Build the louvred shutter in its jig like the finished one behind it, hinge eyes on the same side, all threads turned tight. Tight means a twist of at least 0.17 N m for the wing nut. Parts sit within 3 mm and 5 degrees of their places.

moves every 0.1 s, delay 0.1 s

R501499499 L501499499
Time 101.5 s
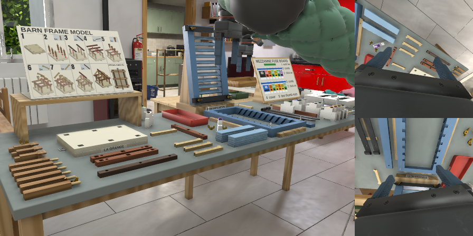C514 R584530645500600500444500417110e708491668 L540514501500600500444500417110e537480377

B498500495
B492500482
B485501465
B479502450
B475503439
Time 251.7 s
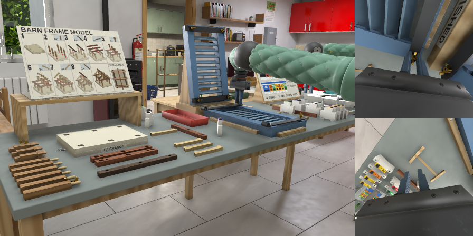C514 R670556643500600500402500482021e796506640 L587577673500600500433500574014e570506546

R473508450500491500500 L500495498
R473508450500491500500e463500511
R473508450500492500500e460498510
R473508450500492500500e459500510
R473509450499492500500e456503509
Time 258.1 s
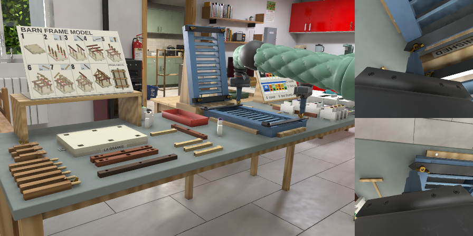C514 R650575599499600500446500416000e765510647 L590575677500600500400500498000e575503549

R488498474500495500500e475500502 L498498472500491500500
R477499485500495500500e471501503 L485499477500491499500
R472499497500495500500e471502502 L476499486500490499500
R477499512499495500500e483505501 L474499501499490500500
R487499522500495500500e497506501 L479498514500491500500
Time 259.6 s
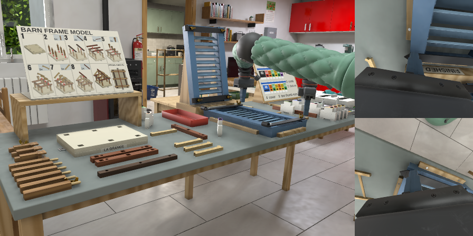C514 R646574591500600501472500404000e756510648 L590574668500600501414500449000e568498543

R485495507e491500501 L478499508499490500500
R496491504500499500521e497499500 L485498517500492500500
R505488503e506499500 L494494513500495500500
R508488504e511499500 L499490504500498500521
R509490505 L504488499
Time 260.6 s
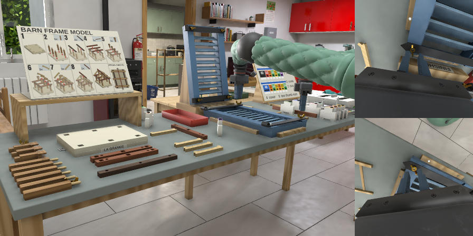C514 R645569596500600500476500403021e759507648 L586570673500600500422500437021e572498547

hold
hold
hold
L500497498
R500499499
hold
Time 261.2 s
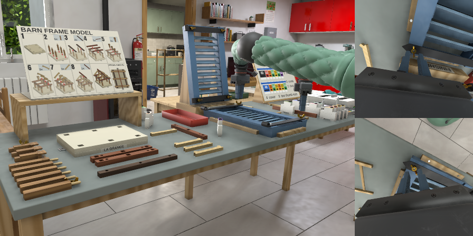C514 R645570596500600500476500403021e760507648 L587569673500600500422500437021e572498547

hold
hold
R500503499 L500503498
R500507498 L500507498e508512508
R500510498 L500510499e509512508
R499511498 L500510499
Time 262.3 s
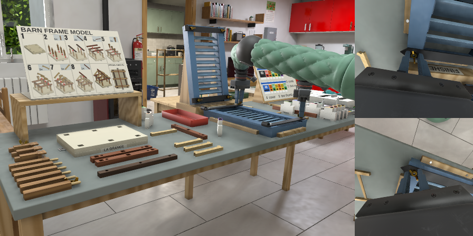C514 R645577596500600500459500409021e759511648 L587577673500600501412500452021e572501547

R500498499500547500500 L500499498500547500500e506516508
R500499499500547500500 L499499499500547500500
R500499499500547500500e498500500 L500498499500547500500e508514509
R500500499500548500500 L500499498500547500500
R500499499500547500500 L500498498500547500500e507513507
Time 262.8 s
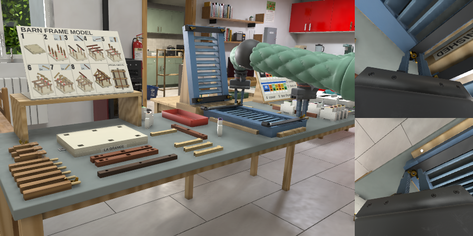C514 R645577596500600500402500480022e759509648 L587577673500600500410500543022e571505547

R500499499500545500500 L500498498500545500500
R500499498500542500500e498500500 L500498498500542500500
R500499498500537500500 L500498498500537500500
R500499498500530500500 L500498499500530500500e509510507
R500499499500518500500 L500499499500518500500
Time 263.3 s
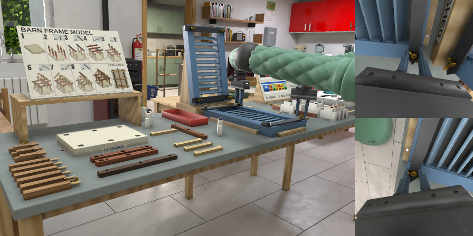C514 R645577596500600500412500547024e759508648 L587577673500600500459500591024e570508547

hold
hold
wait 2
R499498498500494500510 L499498498501494500510
R499497498500486500500 L499498497501486500500
R498489498500483500500 L499494497500486500500
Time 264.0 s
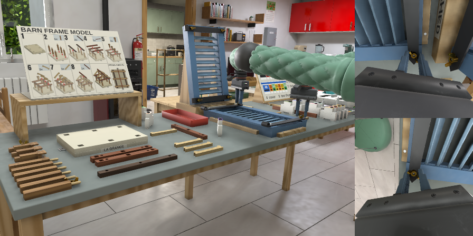C514 R645577596500600500413500549024e759508648 L587577673500600500460500592029e570508547

R499480499500486500500 L500488498500490500500
R503475501500494500500e504490498 L500483499500491500500
R507476504500504500500 L500481497500491500490
R513481511501517500500 L496481492501492500500e502495501
R518488517500526499500 L490483487502492499497e493494493
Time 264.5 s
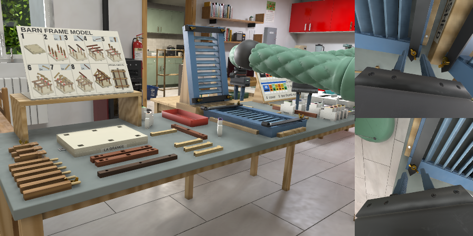C514 R647567598499600500407500537035e764503647 L587570672500600500441500580035e569503545

R520492520500531499500 L483487481503491499500
R520492520500532500500 L479492477503490499500
R520492519500531500492e529501495 L478496475503490499500
R521492520500531500500e527501494 L478496474504490499500
R522492521500532500500e525501493 L478495474504490499500
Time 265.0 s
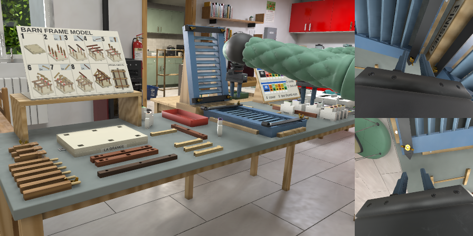C514 R656564608500600499436500577030e776503645 L579566663501600505429497570032e559499535

R521492520501532500500e525503494 L479495475503490499500
R521492520501531499500e522502494 L479496475503490499500
R521493520500531499500e521501493 L478497475503490499500
R520493520500531500500 L478497475503490498500
R520492520500532500500 L478495475504489498500e483502477
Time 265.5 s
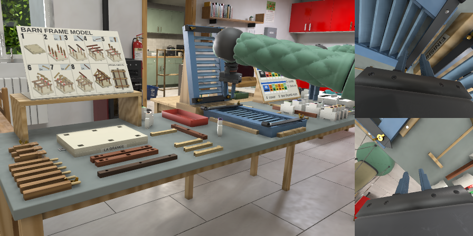C514 R669560621500600499496500600027e795502640 L566565649501599512416494554032e543497515

R521492519500532500500 L479494475504489499500e485497477
R522492519500532499500 L478495474503490499500
R521492519501531499500 L479497475503490499500
R521492521501531500500 L477497475503490499500
R520492521500532500500 L477496475504490499500e487502476
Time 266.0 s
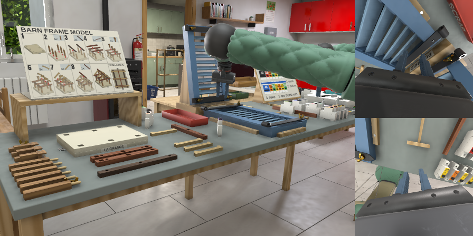C514 R680557632500600500552500586027e807504635 L555563636499598519407492536032e534495499

R521492520500531500500 L478495475504490499500e489500478
R521492520500532499500 L478495474503489499500
R522492520500532499500e513500493 L478496474503489499500
R521492520500531500500 L478496475503490499500
R521492520501531500500 L477496474504490499500
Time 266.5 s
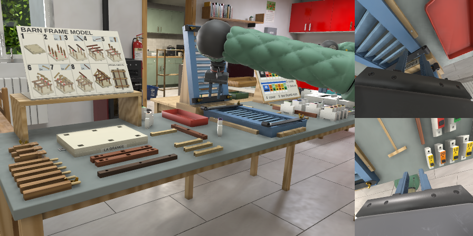C514 R691553644500600499590500544027e817505630 L544562623497597525402492518032e528494483

R521492520501532499500 L477496474504490499500e491504476
R520492520500532499500 L478496475503490499500e493501477
R521492520500532500500 L478496475503489499500e494501479
R521493520500531500500 L478497475503489499500
R521492520501531500500 L478496475504490499500
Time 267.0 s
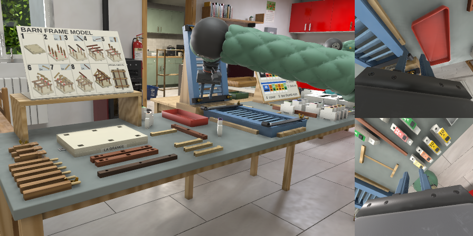C514 R700550654500600499600500492027e824507626 L533561612493595529400493500032e524494469

R521492520501531499500 L477496475504490499500
R521492520500532500500 L477496474504490499500
R520492519500532500500e504499497 L478495474503490499500e496504477
R521492520500531500500 L478496475503489499500e497502479
R521491520500531499500 L478496475503489499500e497504478
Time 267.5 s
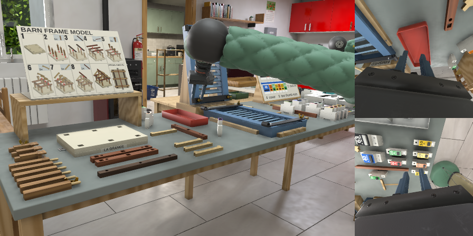C514 R712547666500600500575500434027e831509622 L521559597488593534402496479032e521496450

R521492520500532499500 L478497474503490499500e498504479
R521492520501532500500 L478496475504490499500
R521492520501531500500 L480496478503491499500
R520492519500530500500 L483497480502492499500
R516493516500525500500 L487497485502494500500
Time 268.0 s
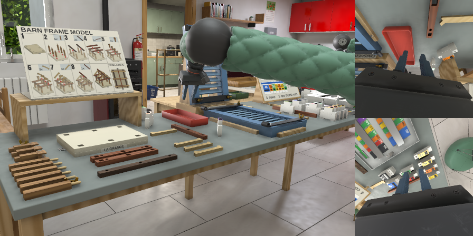C514 R723543678500600500527500404027e834510619 L510557585484591537408499462032e520498437

R513495511500519499500 L491498489502496500500
R507496505500511499500 L496498494
L498499497
hold
hold
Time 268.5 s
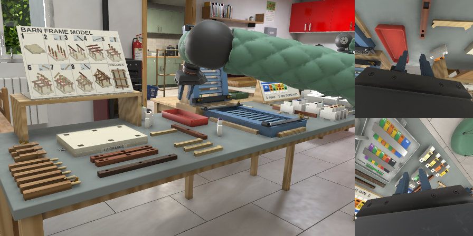C514 R728542683500600499504499400027e834511619 L507557582482591538410500457032e520499434

hold
hold
B501503501
B503511506
B506522512
B509533517
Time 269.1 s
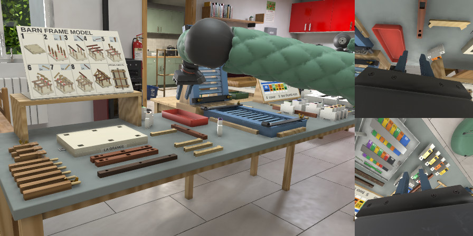C514 R720542681500600499506499400027e827510619 L501556577481591538410499456032e517499428

B513544523
B515553527
B516560531
B516562532
B517565535
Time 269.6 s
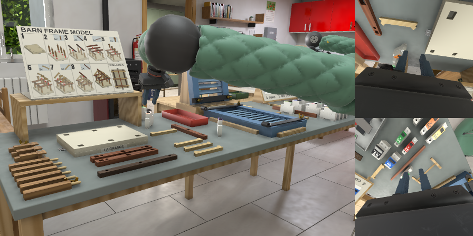C514 R676542671500600500515499401027e795510619 L467558547478591536415500448032e499499405

B517564534
B516561533
B515556530
B513547525
B510538520
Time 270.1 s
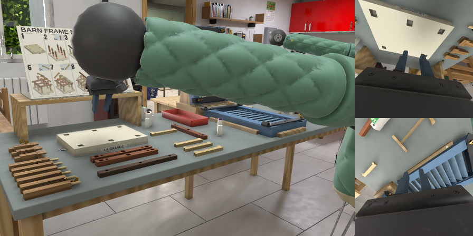C514 R623542652500600500526500403027e746511614 L430557505474591533421500439032e477499368

B507525514
R505500502500500501500 B504514508
R503500502
hold
hold
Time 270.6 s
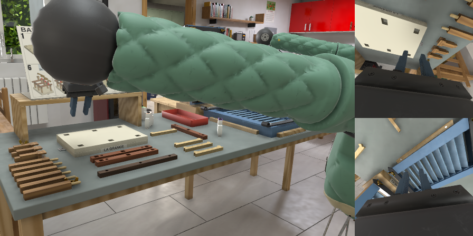C514 R608542646500600500529500404027e728511611 L420557493473591532423500436032e470499353

hold
hold
hold
hold
hold
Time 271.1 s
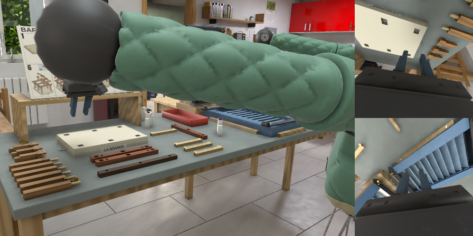C514 R608542646500600500529500404027e728511611 L420557493473591532423500436032e470499353

hold
hold
L489502501
L476506504
L461511507500501500500
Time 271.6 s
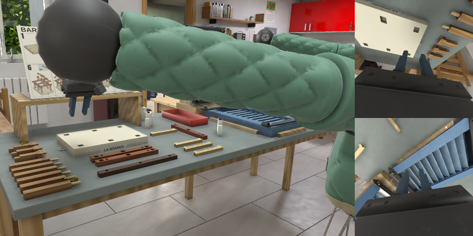C514 R608542646500600500529500404027e728511611 L415558494473591532423500436032e469500355

L452513509e491507531
L447515510500502500500e491508535
L446514510e491511538
L446515510e491515541
L446515510501501501500e491517544
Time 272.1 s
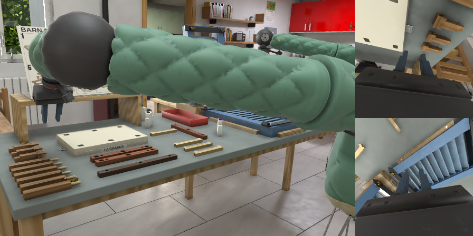C514 R608542646500600500529500404027e728511611 L388567499474591533422500438032e465504371

L448516511e492517548
L452518511500501501500e494519550
L465521511500501501500e496521544
L477524510e497521538
L486524509
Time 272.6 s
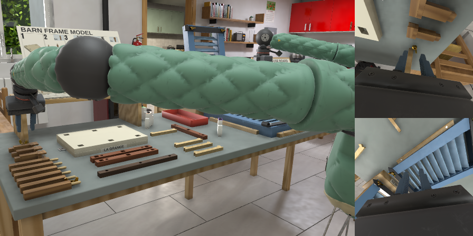C514 R608542646500600500529500404027e728511611 L367578505475591533420500439032e462512389

L492521507
L497512504
hold
hold
hold
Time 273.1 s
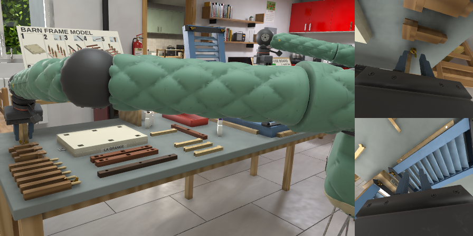C514 R608542646500600500529500404027e728511611 L364584507474591534420500439032e462516393

L499505500
L497512503
L496516505
L496514504
L499507502
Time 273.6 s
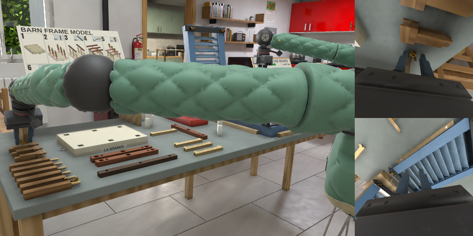C514 R608542646500600500529500404027e728511611 L363589509474591533420500439032e462519396

hold
L500498498
hold
hold
L501499499500500499468
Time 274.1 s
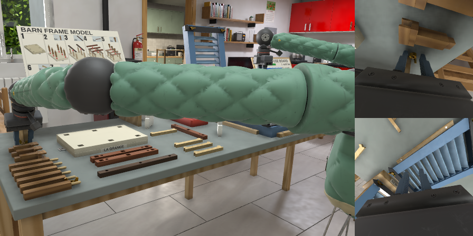C514 R608542646500600500529500404027e728511611 L363590509474591534420500439032e462520398

hold
hold
hold
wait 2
L500498498
L502492496
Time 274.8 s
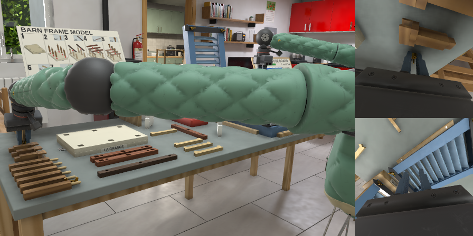C514 R608542646500600500529500404027e728511611 L363590510475591533420500439013e462520398

L504485493e500495503
L506479491e501490498
L507476491
L506478492
L504483493
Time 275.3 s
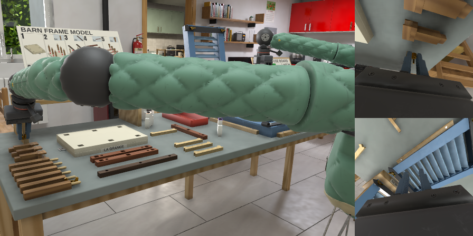C514 R608542646500600500529500404027e728511611 L365581506475591534421500439013e462514392

L503491495
hold
hold
hold
R500498499500493500494 L503489495
R500499499500484500500 L508477491
